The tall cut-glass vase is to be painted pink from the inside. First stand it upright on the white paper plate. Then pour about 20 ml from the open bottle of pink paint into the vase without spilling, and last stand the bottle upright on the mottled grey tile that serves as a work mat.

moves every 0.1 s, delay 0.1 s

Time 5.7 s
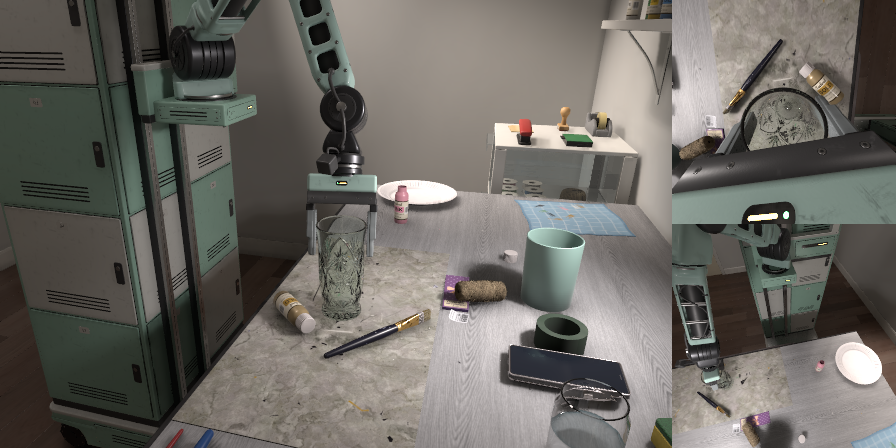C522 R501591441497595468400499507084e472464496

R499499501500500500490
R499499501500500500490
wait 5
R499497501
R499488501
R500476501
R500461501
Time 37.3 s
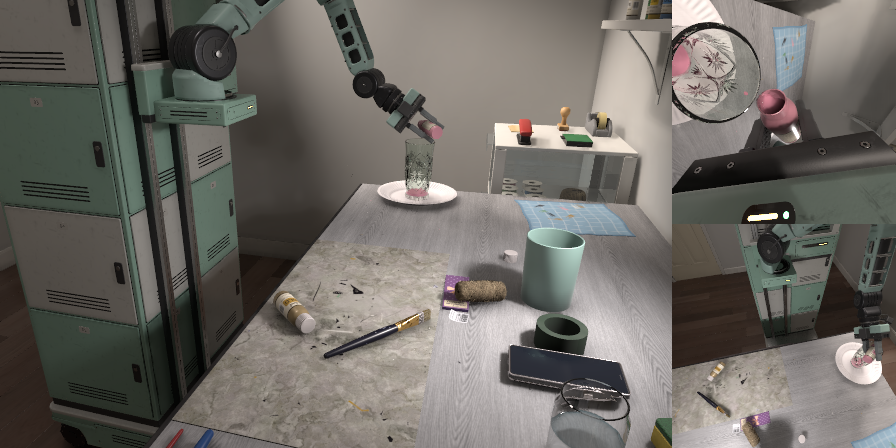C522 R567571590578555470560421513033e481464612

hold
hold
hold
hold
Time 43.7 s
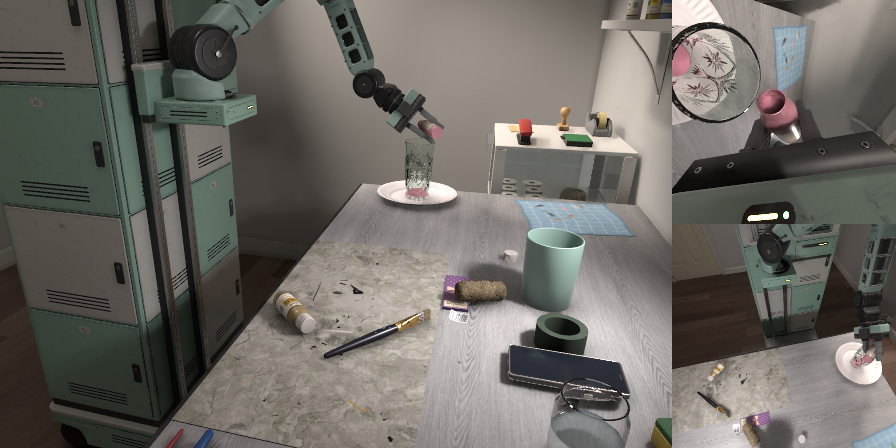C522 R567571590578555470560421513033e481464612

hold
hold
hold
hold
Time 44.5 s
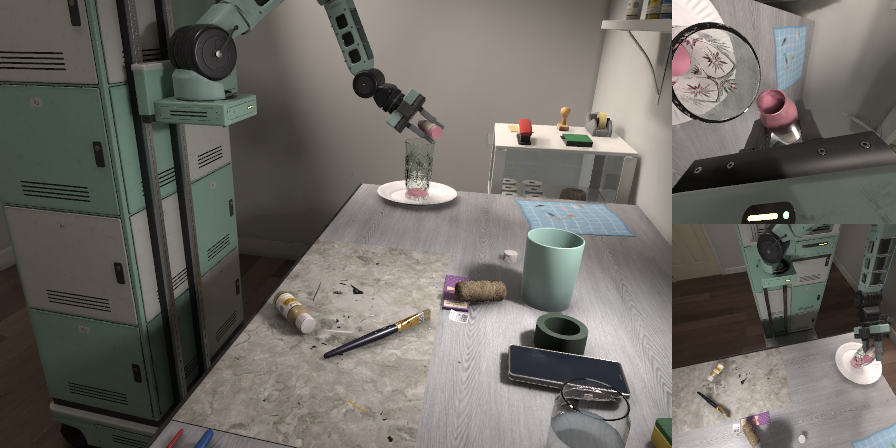C522 R567571590578555470560421513033e481464612

R500500501495497502500
R500499501496498501500
hold
hold
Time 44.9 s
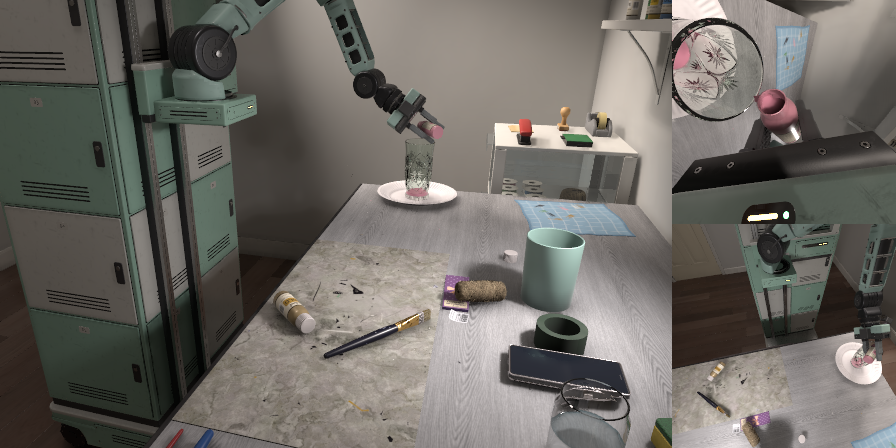C522 R567571590578555469561423520033e481464612

hold
hold
hold
hold
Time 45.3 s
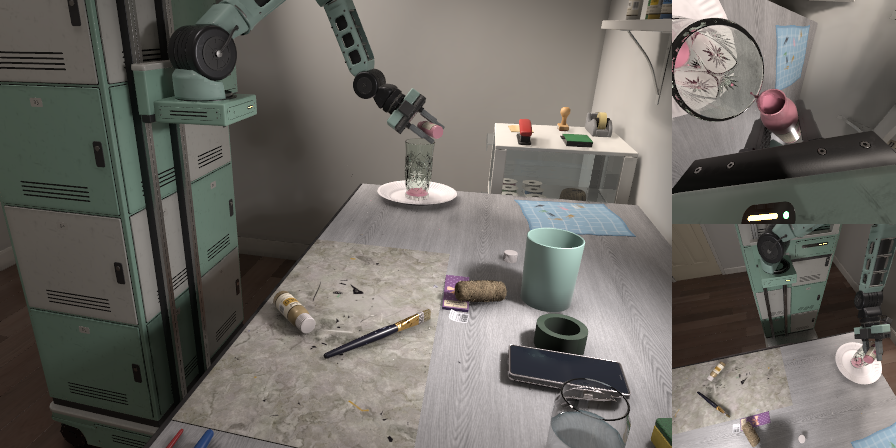C522 R567571590578554469561424520033e481464613

hold
hold
hold
hold
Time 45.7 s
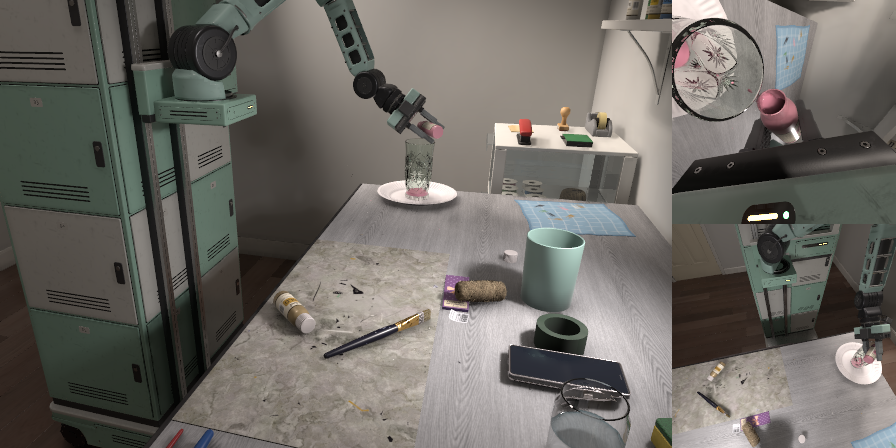C522 R567571590578554469561424520033e481464613

hold
hold
hold
hold
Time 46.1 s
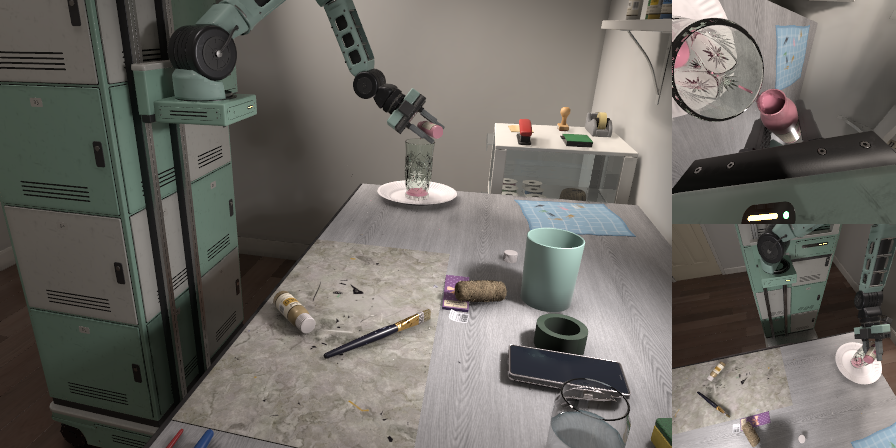C522 R567571590578554469561424520033e481464613

hold
R499499500501500500500
R498499499505503498500
R497498499510507496500
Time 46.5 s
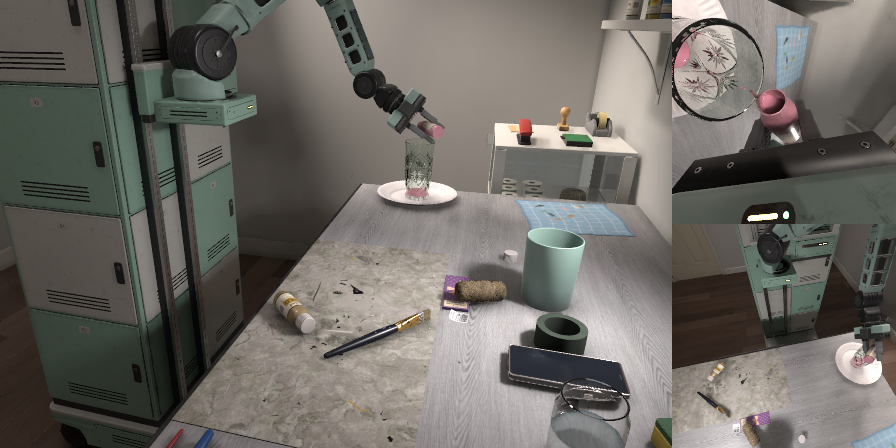C522 R567571590578554469561424520033e481464613

R495497499517512493500
R493495498522516491500
R492496499526518489500
R493496500528519489500
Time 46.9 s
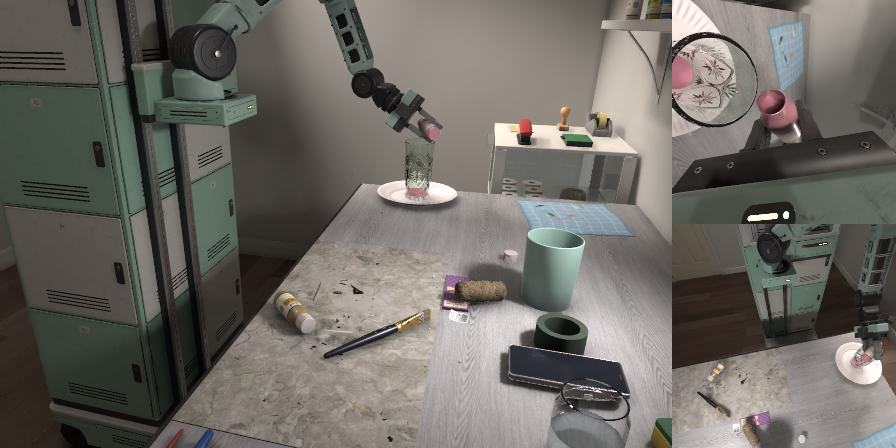C522 R565570589578554469554417490033e483461607

R493498502528519489500
R494497502527519489500
R495498503523517491500
R496497503518513493500
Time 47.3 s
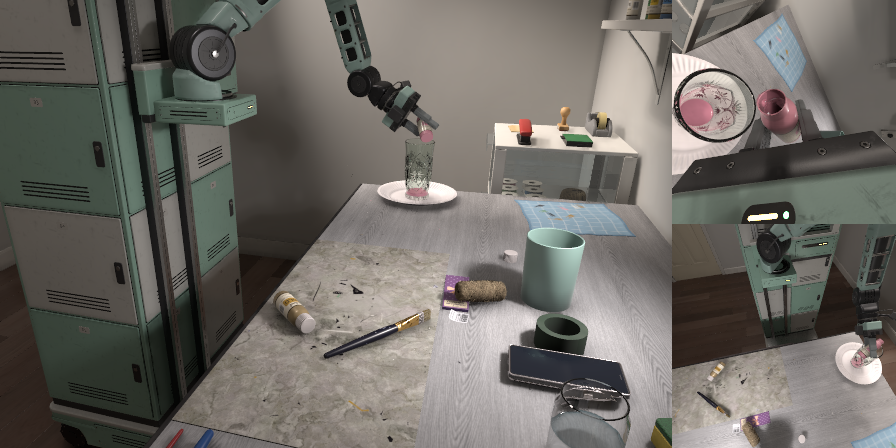C522 R563570590578554469537420452033e484459603

R497498503512508495500
R498498502507505497500
hold
hold
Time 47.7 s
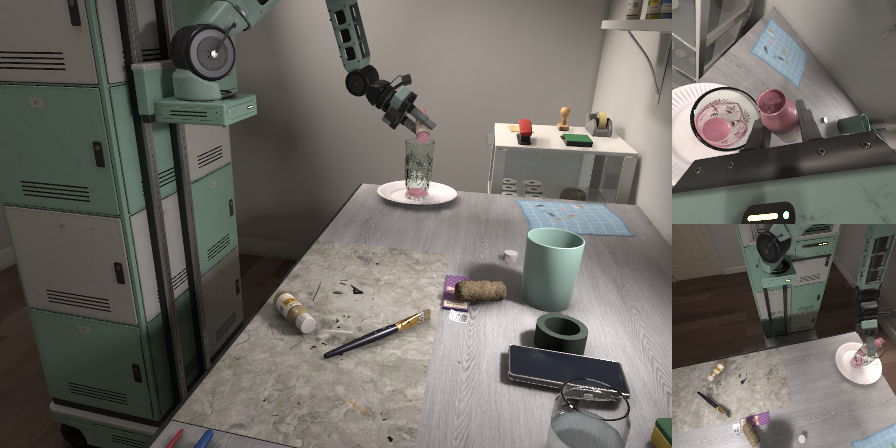C522 R562569591578555469524429434033e485458601

hold
hold
hold
hold
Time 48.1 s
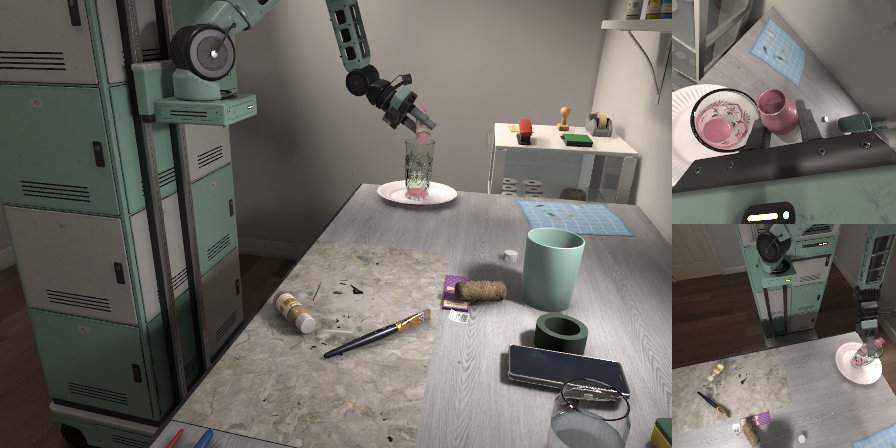C522 R562569591578555469523429433033e485458601

hold
hold
hold
hold
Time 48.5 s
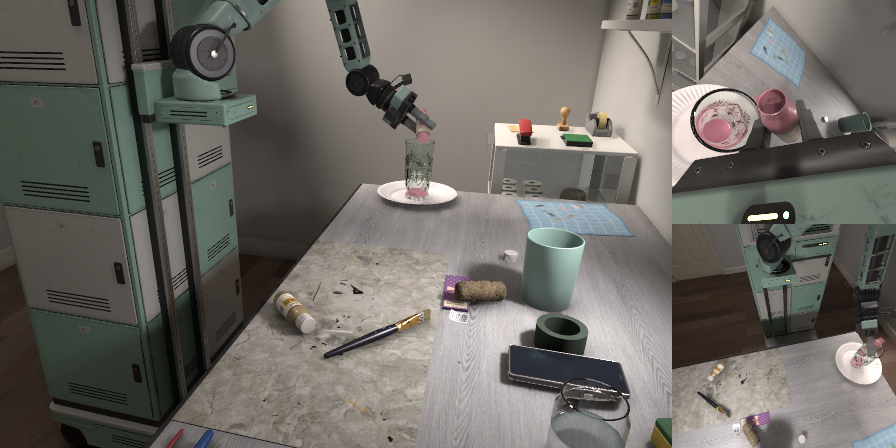C522 R563569591578555469523429433033e485458601

hold
hold
hold
R499497502505503498500
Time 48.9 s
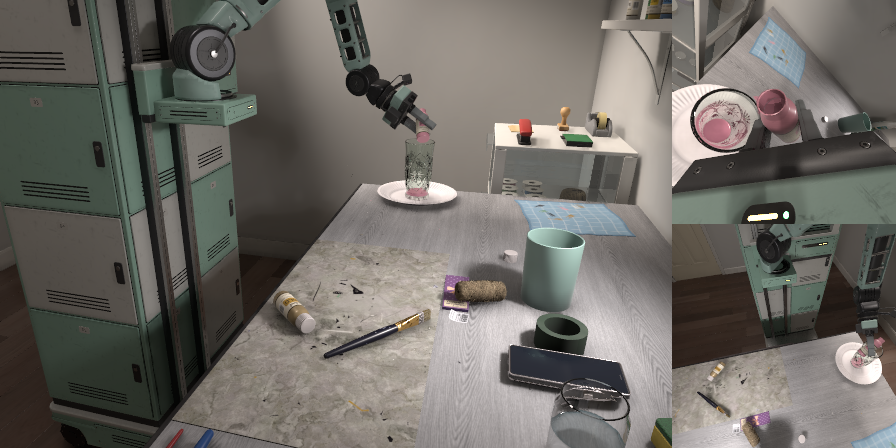C522 R563569591578555469523429433033e485458601

R498495504511507495500
R498493504518512492500
R497492502522516491500
R494493490524520490500
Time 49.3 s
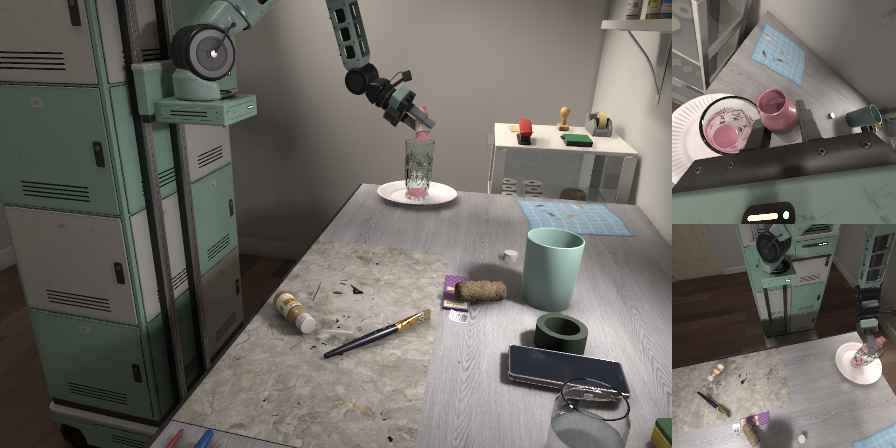C522 R562568592578554469514437423033e485457599

R490494475524524489500
R488496463524526489500
R487497457523527489500
R485500453521527490500
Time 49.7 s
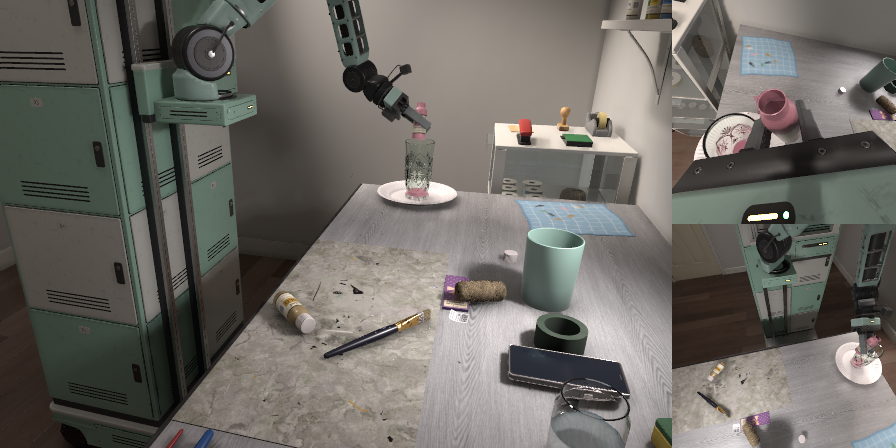C522 R559566582575554463476470408033e486454591

R484502450520526490500
R483507446515524492500
R482513442510522495500
R481518441505519498500
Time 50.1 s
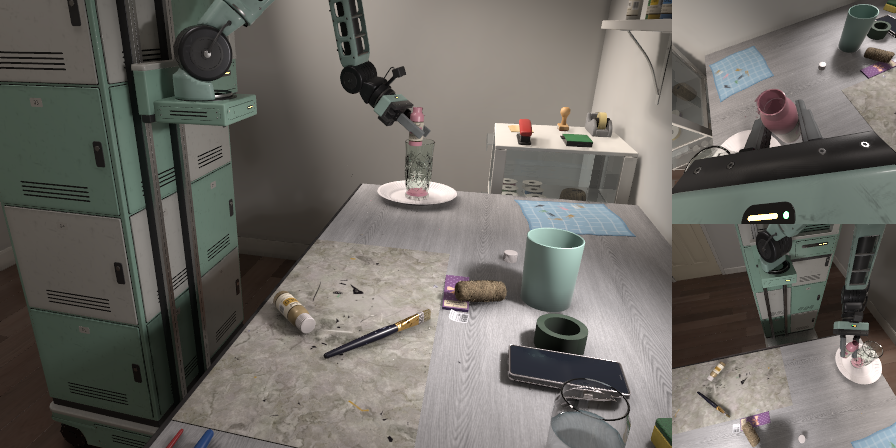C522 R553567562567556452444496417033e490453582

R481520441503516499500
R481521441501515499500
R481521441500514500500
R481522442500514500500
